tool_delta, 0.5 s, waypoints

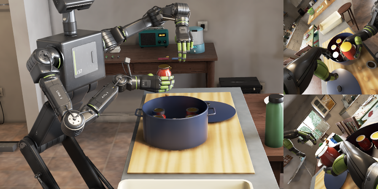R 83 588 1925, 70 9 71, 72 0 -70, 52, tips 15 12 124, 20 79 125, 4 79 125, -13 81 121, -28 83 109. L 154 505 1967, -3 100 4, -7 -4 100, 62, tips 15 -8 125, 24 -85 125, 6 -85 126, -10 -40 66, -21 -39 59. Base. Camera 1634, -2 33 94, 100 5 0

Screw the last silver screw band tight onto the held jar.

R492523418500500500485t501536492i501481497m501490498r501494499l501498500 L552508575500499521504t500502500i500498500m500498500r500500500l500500500 B500500500
